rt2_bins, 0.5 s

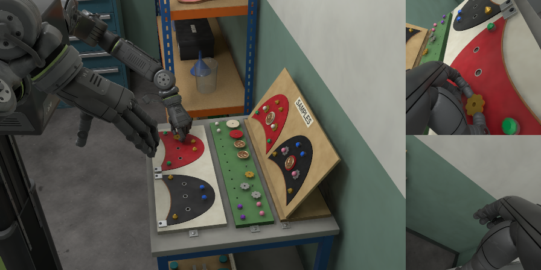R 365 -388 546, 0 0 -100, 100 0 0, 81, tips 13 -10 103, 18 89 104, 3 90 105, -11 90 102, -24 88 86. L 352 326 2, 0 -1 -100, -56 83 0, 13, tips 14 -21 91, 15 -56 92, 5 -37 54, -8 -35 49, -18 -35 44. Base. Camera 517 -872 923, -5 80 -60, 100 5 -2

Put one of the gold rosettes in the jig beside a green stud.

0 128 128 128 128 128 128 0 128 128 128 128 128 128 128 128 128 128 128 128 128 128 128 128 128 135 128 128 129 182 127 134 128 127 121 128 128 128 130 128 128 130 128 128 129 128 128 128
